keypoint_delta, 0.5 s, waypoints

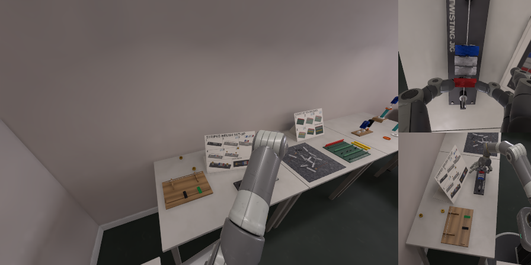R 475 790 642, -2 100 7, -34 -7 94, 40, tips 0 -32 158, 30 106 170, 0 31 161, -30 106 171. Camera 850, 0 55 84, 100 0 0

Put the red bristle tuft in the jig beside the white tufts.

R500516499495499516505500489t500504499i500500500m500495498r500500500
